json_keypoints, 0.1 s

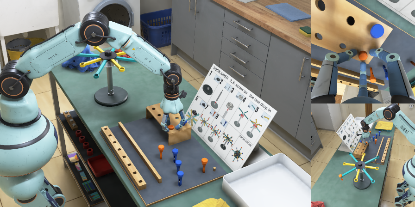R 541 -249 93, 0 0 -100, -9 -100 0, 36, tips 0 -26 147, 22 13 147, -23 13 147. Base. Camera -159 -1459 1158, 38 73 -56, 89 -46 0
{"arm": {"points": [540.3, -249.0, 213.0, 543.0, -221.2, 93.0, 538.2, -276.9, 93.0], "thumb": [0.0, -25.8, 146.9], "index": [22.3, 13.3, 146.9], "middle": [-22.6, 12.9, 146.7]}, "base": [0.0, 0.0, 0.000]}

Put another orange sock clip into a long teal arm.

{"arm": {"points": [540.3, -249.0, 211.2, 542.8, -222.0, 91.2, 538.2, -275.8, 91.2], "thumb": [0.0, -22.8, 146.9], "index": [19.8, 11.8, 147.0], "middle": [-20.2, 12.0, 146.7]}, "base": [0.0, 0.1, 0.000]}
